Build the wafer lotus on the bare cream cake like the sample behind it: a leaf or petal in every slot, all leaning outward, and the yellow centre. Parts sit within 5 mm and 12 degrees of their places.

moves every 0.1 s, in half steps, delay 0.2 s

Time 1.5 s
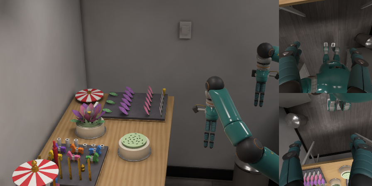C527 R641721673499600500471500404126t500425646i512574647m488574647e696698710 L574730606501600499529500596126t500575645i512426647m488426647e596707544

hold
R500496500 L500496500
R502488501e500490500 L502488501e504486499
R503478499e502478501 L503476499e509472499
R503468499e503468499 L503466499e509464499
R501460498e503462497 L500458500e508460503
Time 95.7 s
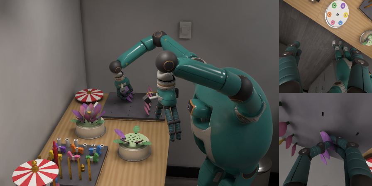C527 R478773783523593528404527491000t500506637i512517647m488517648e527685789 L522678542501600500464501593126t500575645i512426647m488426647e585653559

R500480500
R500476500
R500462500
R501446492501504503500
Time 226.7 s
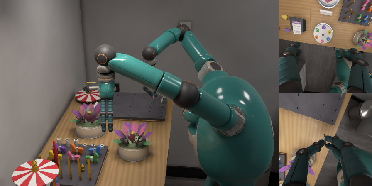C527 R513737714507599508594491532000t500490646i512507647m488508647e551670771 L472678558501600499502501600126t500575645i512426647m488426647e538653550

R457496378506458502500e407472394
R459496380508458503500e417482389
R459496380508458503500e426490382
R459496380508458501500e438496377
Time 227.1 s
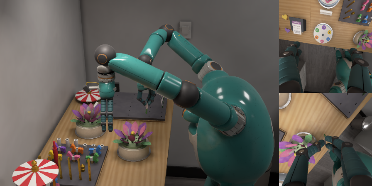C527 R504737687502599514579490560000t500490646i512507647m488508647e529665747 L472679557501600499502501600126t500575645i512426647m488426647e538653549

R461498381509458499500e450504375
R459496380509458499500e462508371
R465516397508464501500
R478552429506474500500
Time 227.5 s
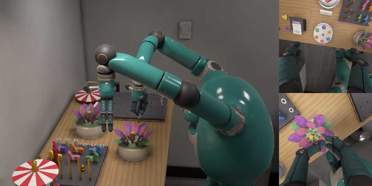C527 R495735660497598521556484581000t500490646i512507647m488508647e517665719 L472678558501600499502501600126t500575645i512426647m488426647e538653550

R487566464502486501500
R494558492
R501538503
R503518503500500500500
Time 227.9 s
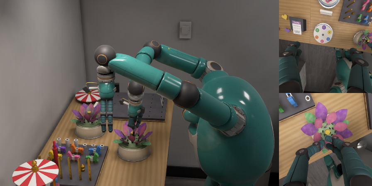C527 R491747650494597523546482587000t500490646i512507647m488508647e513673707 L472678557501600499502501600126t500575645i512426647m488426647e538653550

hold
hold
hold
R495502502
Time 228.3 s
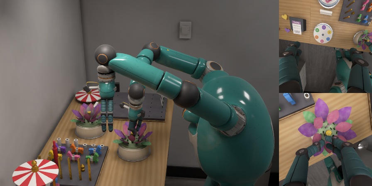C527 R492750651494597523546482587000t500490646i512507647m488508647e512674707 L472678557501600499502501600126t500575645i512426647m488426647e538653550

R488506504501498498500
R485510506
R486510504501498498500
R494508500
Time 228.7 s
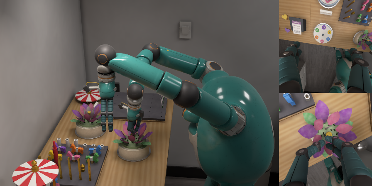C527 R490751651495597524545481587000t500490646i512507647m488508647e512675707 L472678558501600499502501600126t500575645i512426647m488426647e538653550

R503506499
R505506498
R503506499
R503506499
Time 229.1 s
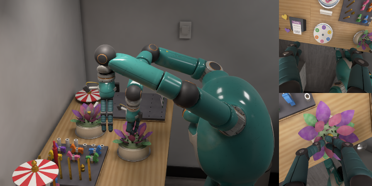C527 R489752651495597524544481588000t500490646i512507647m488508647e512676707 L472678558501600499502501600126t500575645i512426647m488426647e538653550

R502504501498500499500
R496506505494500494500
R490508509489500488500
R488510511486500485500
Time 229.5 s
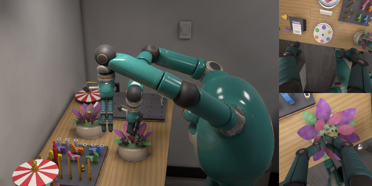C527 R489754652497598522544482588000t500490646i512507647m488508647e511677708 L472678557501600499502501600126t500575645i512426647m488426647e538653550

R489512509486498485500
R494510506491498490500
R497502501497500497500
R500500500
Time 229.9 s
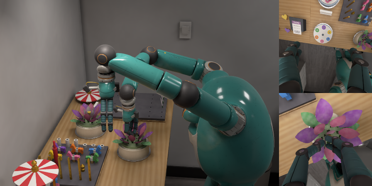C527 R487756653506599513541486590000t500490646i512507648m488508647e510682714 L472678558501600499502501600126t500575645i512426647m488426647e538653550

hold
hold
hold
hold
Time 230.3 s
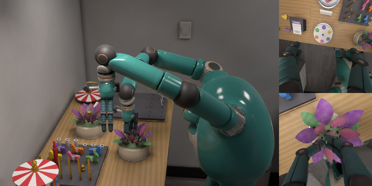C527 R487756653506599513541486590000t500490646i512507648m488508647e510682714 L472678558501600499502501600126t500575645i512426647m488426647e538653550

Rt500504498i500497499m500497499
Rt500501500i500499500m500499500
Rt500499500i500501500m500501500
Rt500498500i500502500m500502500
Rt500497500i500504500m500504500
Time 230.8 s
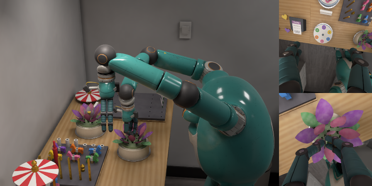C527 R487756653506599513541486590001t500489646i512507648m488508647e510682714 L472678558501600499502501600126t500575645i512426647m488426647e538653550

Rt500497500
Rt500498500i500504500
Rt500500499i500502499m500501499
R500498500m500500499
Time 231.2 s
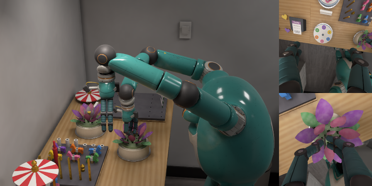C527 R487756653506599513541486590008t500486646i512511648m488512647e510682714 L472678558501600499502501600126t500575645i512426647m488426647e538653550

R500486500
R499470502500502500500
R504460512500504500500
R512460532500510500500
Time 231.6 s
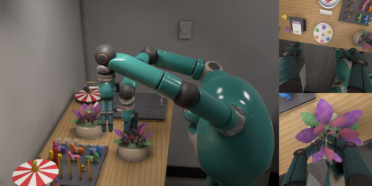C527 R487754653506599513542486590008t500487645i512512647m488512647e510680714 L472678558501600499502501600126t500575645i512426647m488426647e538653550

R525478570499522502500e522472573
R536498605497534501500e533476607
R543506621497540501500
R544504623499540502500
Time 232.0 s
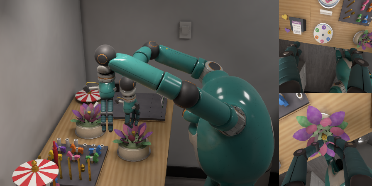C527 R491748664507599512553487584008t500487645i512512647m488512647e515675729 L472679557501600500502500600126t500575645i512426647m488426647e538653549

R544506623500540500500
R544506623498540499500
R543508622498540499500
R542508624501540498500e593508591
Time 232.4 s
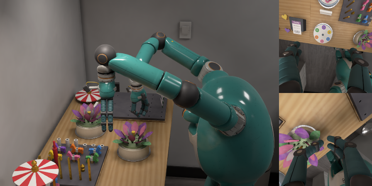C527 R501749692509599507576489564008t500487645i512512647m488512647e530674756 L472678557501600499502501600126t500575645i512426647m488426647e538653549

R543506622501540498500e603508582
R544504623501540498500e610514574
R544506623501540498500
R543506622501540498500
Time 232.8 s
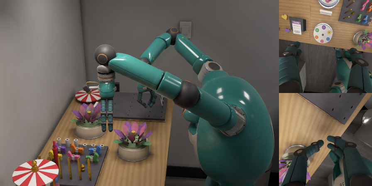C527 R511750719511599503592489537008t500487645i512512647m488512647e554677776 L472678558501600499502501600126t500575645i512426647m488426647e538653549

R544506623501540496500
R544508619501538496500
R540520611503536497500
R533534594503530497500
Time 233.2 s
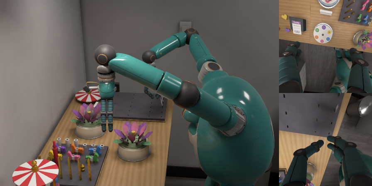C527 R520752747513599499599487507008t500487645i512512647m488512647e579682785 L472678558501600499502501600126t500575645i512426647m488426647e538653549

R519542555501518498500
R507542522
R500526506502502501500
hold
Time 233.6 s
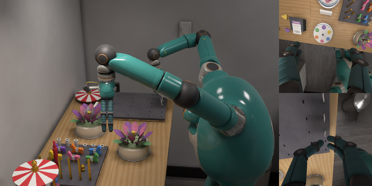C527 R526759763515599497598485489008t500487645i512512647m488512647e587685786 L472678558501600499502501600126t500575645i512426647m488426647e538653549

hold
R501498498
hold
R500504500t500499500i500501500m500501500
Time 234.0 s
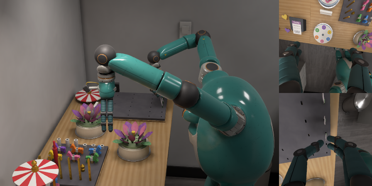C527 R526761764514599498598486488008t500487645i512512647m488512647e587685786 L472678558501600499502501600126t500575645i512426647m488426647e538653549

R502522501
R506536500m500501500
R506534500m500501500
R504522499
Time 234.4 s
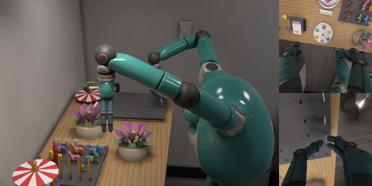C527 R527766764514599498598486488010t500486645i512513647m488513647e586685786 L472678558501600499502501600126t500575645i512426647m488426647e538653549

R503510499
hold
hold
Rt500505500i500494500m500495500
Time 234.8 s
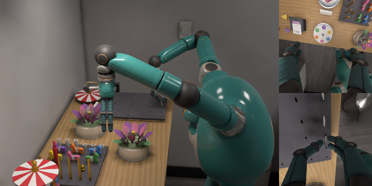C527 R528768763514599498598486488010t500486645i512513647m488513647e586685786 L472678558501600499502501600126t500575645i512426647m488426647e538653549

hold
Ri500494500m500495500
Rt500505500i500495499m500495500
Rt500501500i500498499m500497500
Rt500503498i500496498m500498498
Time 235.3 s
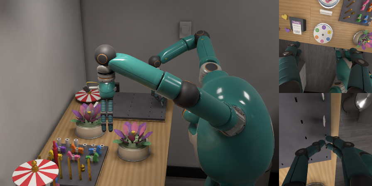C527 R528768763514599498598486488001t500490646i512508647m488509647e586685786 L472678558501600499502501600126t500575645i512426647m488426647e538653549

R500502500t500504498m500497498
Rt500506497i500495498
Rt500505498m500497499
hold
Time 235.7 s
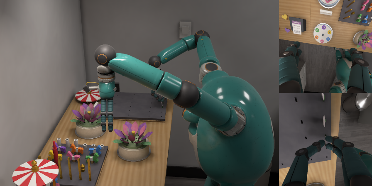C527 R528769763514599498598486488000t500490645i512507647m488508646e586685786 L472678558501600499502501600126t500575645i512426647m488426647e538653549

hold
R500492500
R499482502
R499478502
R500474500
R500454500
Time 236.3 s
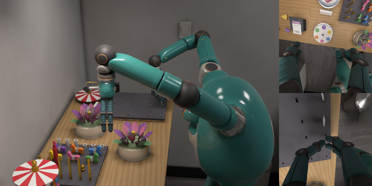C527 R527766764514599498598486488000t500490645i512507647m488508646e587685786 L472678558501600499502501600126t500575645i512426647m488426647e538653549

R497430497498498499500
R494408485497490501500
R492396468497478503500
R483416433496456507500
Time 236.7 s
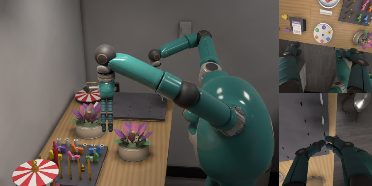C527 R527754763514599497598486490000t500491645i512507647m488509647e590684786 L472678558501600499502501600126t500575645i512426647m488426647e538653549

R474448398494434511500
R467476381494422513500
R466492376495418515500e422476482
R467498374497416514500e412466474
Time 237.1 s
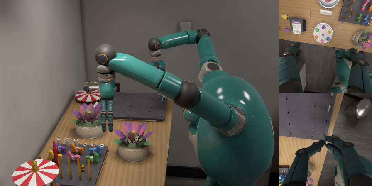C527 R523738746508600499596493529000t500491645i512507647m488508647e580681784 L472678558501600499502501600126t500575645i512426647m488426647e538653549

R468498377499416515500e405464463
R466502376500416513500e397466450
R466502376502418513500
R467502374506418513500
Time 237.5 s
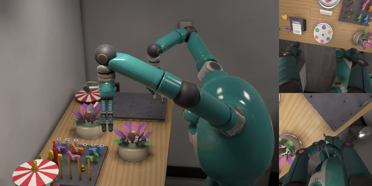C527 R516737718498600500559502581000t500491645i512507647m488508647e559673776 L472678558501600499502501600126t500575645i512426647m488426647e538653550

R466500376508418513500
R466500376508418513500e406480404
R468500377511418512500e417480397
R468500377515418512500e424486389
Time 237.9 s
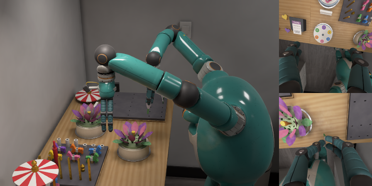C527 R508738691488599501499499600000t500491645i512507647m488508647e535668758 L472678558501600499502501600126t500575645i512426647m488426647e538653550

R469506381515422512500e433498388
R472524402513436511500e448510406
R479548432510452508500e458524431
R485552470505474504500e474526466
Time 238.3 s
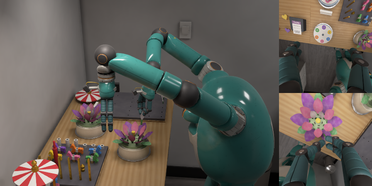C527 R501739664478598502443486581000t500491645i512507647m488508647e520667734 L472679557501600499502501600126t500575645i512426647m488426647e538653550

R489548501e487524495
R494526506e496514505
hold
hold
